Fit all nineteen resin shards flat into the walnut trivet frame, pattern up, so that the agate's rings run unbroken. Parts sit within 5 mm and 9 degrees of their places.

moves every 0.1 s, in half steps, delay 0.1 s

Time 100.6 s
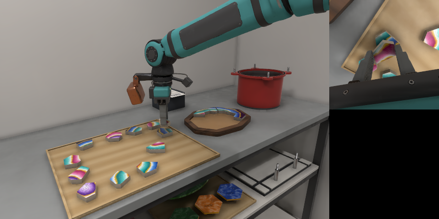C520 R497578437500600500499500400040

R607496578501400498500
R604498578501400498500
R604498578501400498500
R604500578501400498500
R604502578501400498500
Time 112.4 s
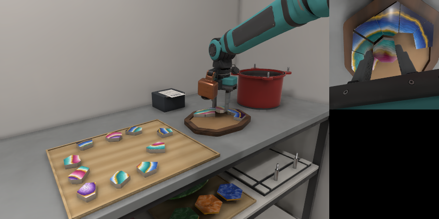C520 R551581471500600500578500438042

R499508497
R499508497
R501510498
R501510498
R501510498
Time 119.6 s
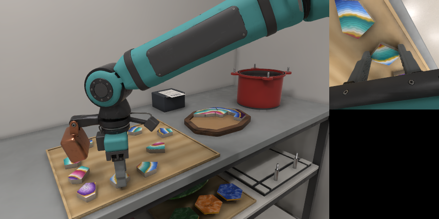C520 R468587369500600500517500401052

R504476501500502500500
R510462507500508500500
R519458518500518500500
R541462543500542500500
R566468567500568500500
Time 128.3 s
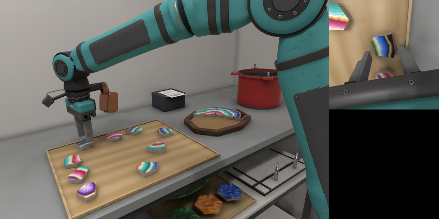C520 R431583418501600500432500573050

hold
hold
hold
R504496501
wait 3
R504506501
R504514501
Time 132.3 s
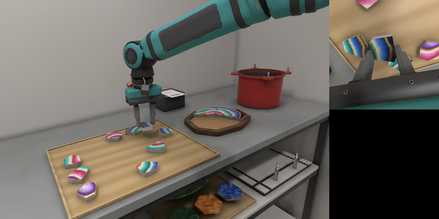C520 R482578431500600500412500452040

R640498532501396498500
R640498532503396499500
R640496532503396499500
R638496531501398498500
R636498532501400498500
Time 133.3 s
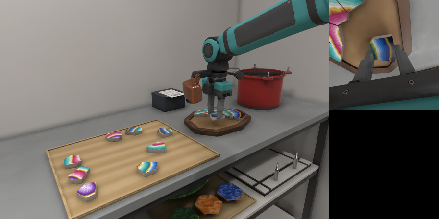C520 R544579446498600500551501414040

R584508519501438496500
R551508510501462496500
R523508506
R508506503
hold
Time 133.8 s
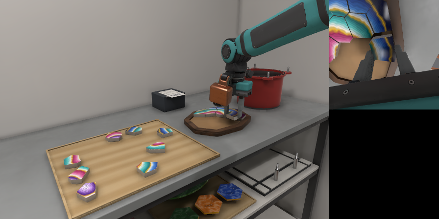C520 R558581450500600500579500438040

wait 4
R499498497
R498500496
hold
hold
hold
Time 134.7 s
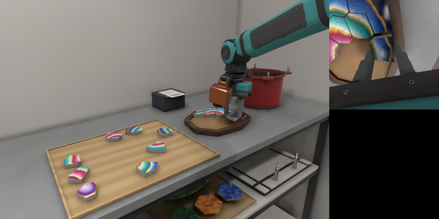C520 R558581450500600500579500438040

R501500498
R501502498
R501506498
R501508498
R501510498
R501512498
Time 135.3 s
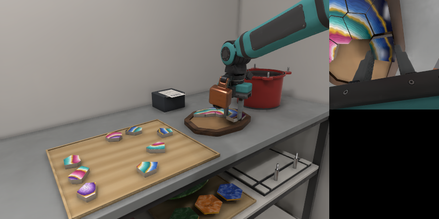C520 R558583450500600500579500438040

R501510498
R501508498502498501500
R503506499
R506506499
hold
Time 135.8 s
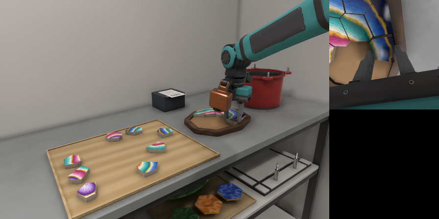C520 R558585450500600500579500439040

R504502498
R501500498
hold
hold
R501500498500500500510
R501500498500500500505
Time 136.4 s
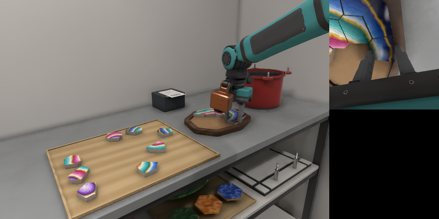C520 R559586450500600500579500439040

hold
hold
hold
hold
R499488497
R499480497500502500500
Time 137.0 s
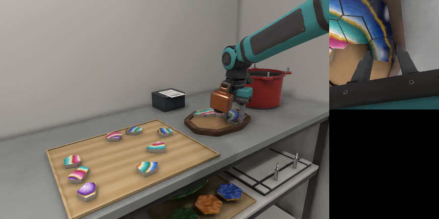C520 R559586450500600500579500439045

R492468497500508500500
R482466498500518500517
R455468496500542500500
R428476492500564500500
R403484490500586500500
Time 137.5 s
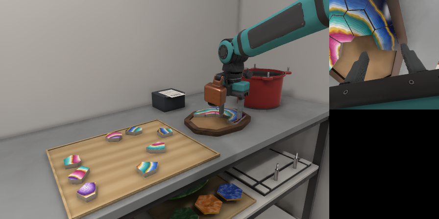C520 R554580449500600500568500427062

R394488488499596502500
R388492487499602502500
R385496487501604503500
R382498485502606501500
R382498485502606501500
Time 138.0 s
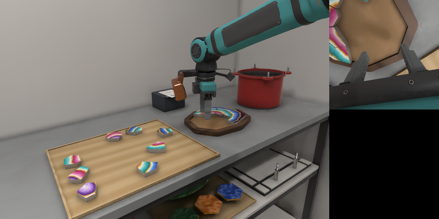C520 R529578447500600500498500400062

R382498485499606502500
R381498487501608503500
R378498487501610503500
R378498487502610501500
R378498487499610502500
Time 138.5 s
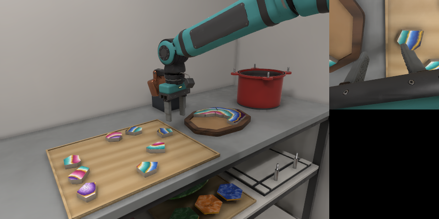C520 R502578444500600500424501435062

R379500486499612502500
R379504486499610502500
R388508487500602500500
R403510490500590500500
R431512492502564501500
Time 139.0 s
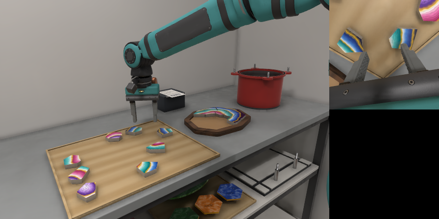C520 R475580441501600500401501514062

R458514494501540503500
R484514499
R497510501499506502500
R502506501
hold
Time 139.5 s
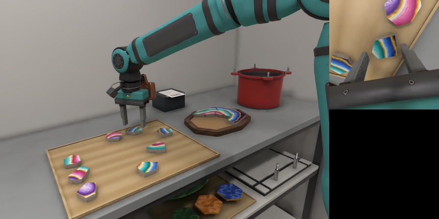C520 R467583440500600500407500538062

hold
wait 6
R503506499
R504514498
R503520499
R503518499
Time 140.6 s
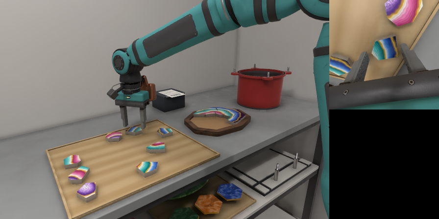C520 R468585440500600500407500538062

R503512499
R503506499
hold
hold
R503498499500500500460
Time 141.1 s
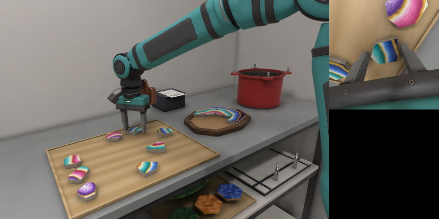C520 R468588440500600500407500538062

R503498499500500500460
R503498499500500500460
R501498498500500500490
R501498498500500500490
R501498498500500500490
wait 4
R502488501
R503476499
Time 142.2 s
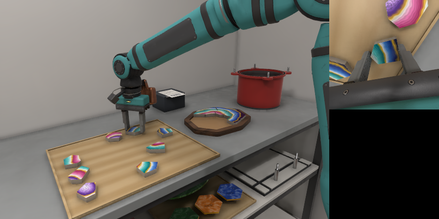C520 R468588440500600500407500538052

R510464500500494500500
R522458500500484500500
R548460504500460500500
R578466507500436500500
R606476507500412500500
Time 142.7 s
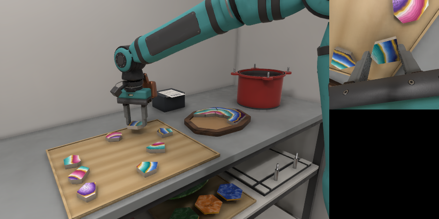C520 R471581440500600500404500528052

R624484507500398500500
R630492508502392501500
R630496508500392500500
R628498507501392498500
R628498507501392498500
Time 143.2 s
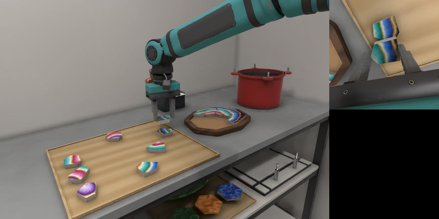C520 R497578442500600500411500454052

R628496507501392498500
R628496507500392500500
R625498508501394498500
R623500508501396498500
R616502507501400498500
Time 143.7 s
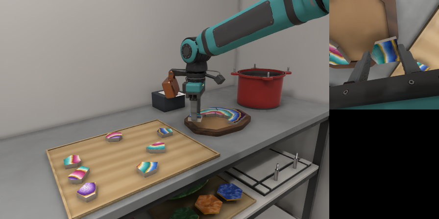C520 R526578444499600500476500403052

R606504507499408497500
R586506505499426497500
R558508503501450498500
R530508501501474498500
R513508499
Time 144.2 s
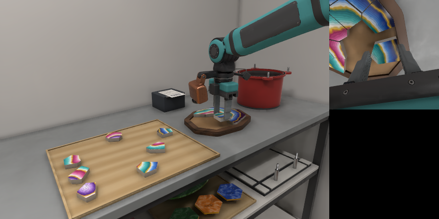C520 R548580446500600500542500409052

R504506501
R501502498500500500500
hold
hold
hold
hold
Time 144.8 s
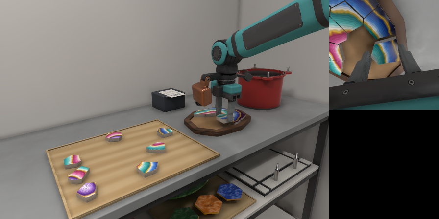C520 R549581446500600501544500410052

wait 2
R501502498
R501506498
R501508498
R501510498
R501510498
R501510498
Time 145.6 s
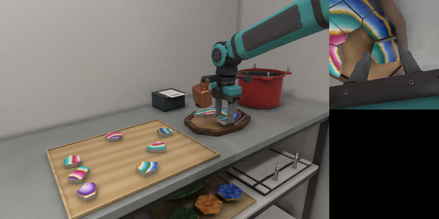C520 R549583446500600500544500410052

R501508498
R501508498
R502508497
R504506498
R504504498
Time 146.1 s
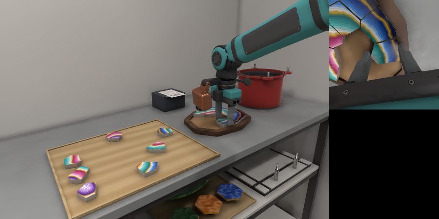C520 R550586446500600501544500410052

R502502497
hold
hold
R501500498500498500510
R501500498500498500505
hold
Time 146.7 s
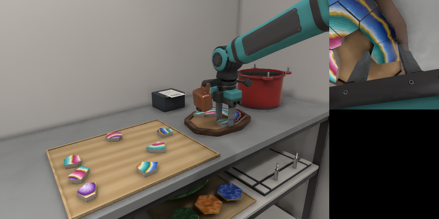C520 R550586446500600500545500410061

hold
hold
hold
R501488498
R499480497500502500500
R492470497500506500500
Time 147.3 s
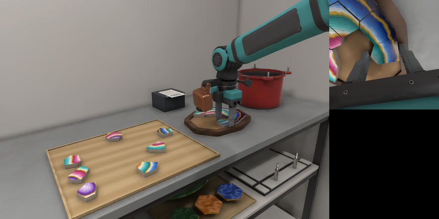C520 R550585446500600500545500411057

R482466495500516500505
R455468491500534500500
R428474485500556500500
R400484480499576502500
R385488477499588502500
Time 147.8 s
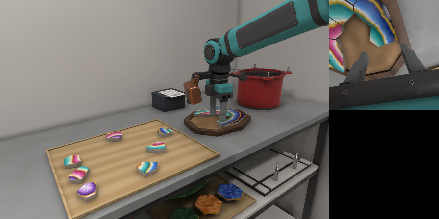C520 R541579444501600500521500402062

R378494473501594503500
R374496472502596501500
R374500472502598501500
R374502475499596502500
R386508476499588502500
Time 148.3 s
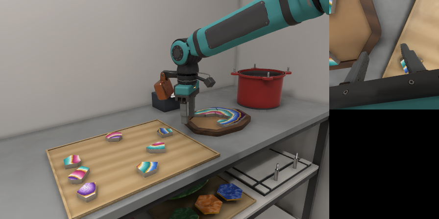C520 R510579438501600501443501418062

R401510479499576502500
R431514484501554503500
R458514491501534503500
R483514496
R495512497
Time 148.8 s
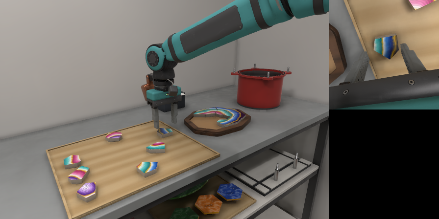C520 R495582435500600500415500447062

hold
R501502498
R500498500500500500500
hold
hold
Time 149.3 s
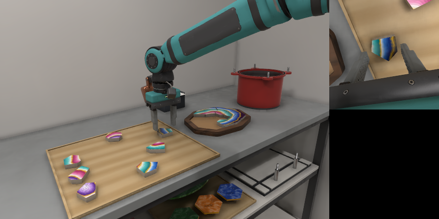C520 R495583435500600500415500447062

R503508499
R503516499
R503522499
R501518498
R501512498
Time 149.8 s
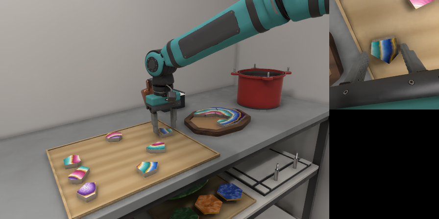C520 R495587435500600500415500447062

R501506498
hold
hold
R500498500500500500460
R500498500500500500460
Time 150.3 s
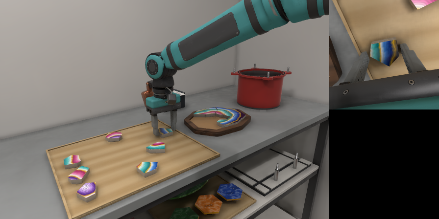C520 R495588435500600500415500447062

R501498498500500500460
R503498499500500500490
R503498499500500500490
R503498499500500500490
R501498498
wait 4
R501488498
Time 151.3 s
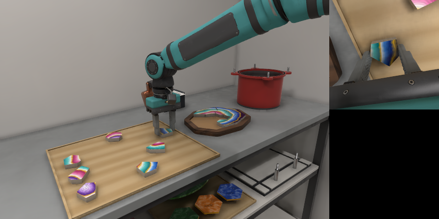C520 R495588435500600500415500447051

R503476499
R507464500500494500500
R518458502500486500500
R538462504500466500500
R560468507500446500500
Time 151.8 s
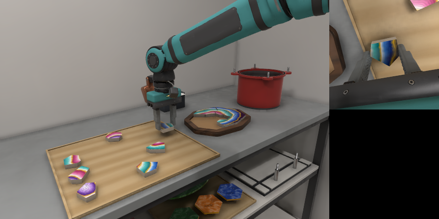C520 R496582435500600500418500442051

R583478510500424500500
R593486513500412500500
R600492513500406500500
R602496514500404500500
R604498515501404498500
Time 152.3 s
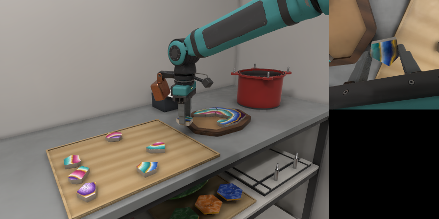C520 R515578438500600500468500405051

R602500514501404498500
R593502513501412498500
R581506509501424498500
R556508507501448498500
R534510504501468498500
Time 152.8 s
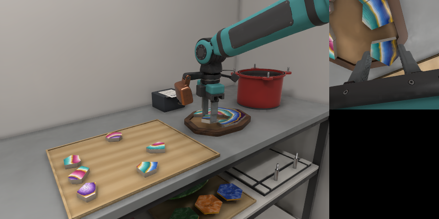C520 R536579441500600500535501406051

R514508500500486500500
R506506499500494500500
hold
hold
hold
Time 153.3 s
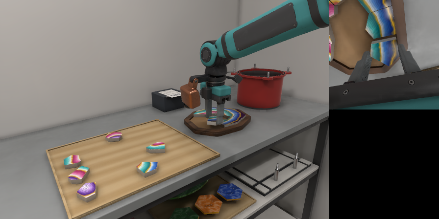C520 R539581441500600501544500410051

R501502498
R501504498
R501508498
R501508498
R501510498
R501512498
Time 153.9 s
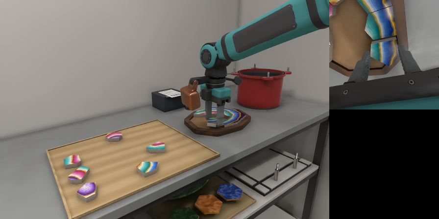C520 R539583441500600500544500410051

R501510498
R503508499
R504506498
R505506496
R503504495
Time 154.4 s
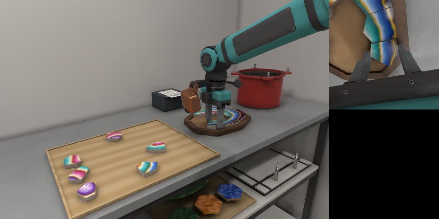C520 R539586441500600500544500410051

R502502497
hold
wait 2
R501500498500500500510
R501500498500500500505
hold
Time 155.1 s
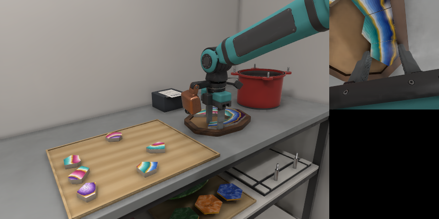C520 R539586441500600500544500410055

hold
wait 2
R500488500
R499480497
R494470491500498500500
R485466483500494500505
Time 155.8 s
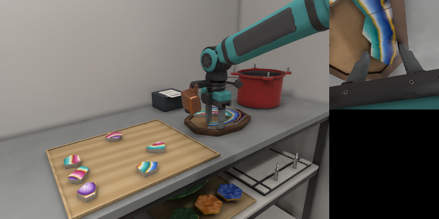C520 R539585441500600500544500410056

R462468460500488500500
R440474432500480500500
R416482407500474500500
R402488392500468500500
R395494385499466502500
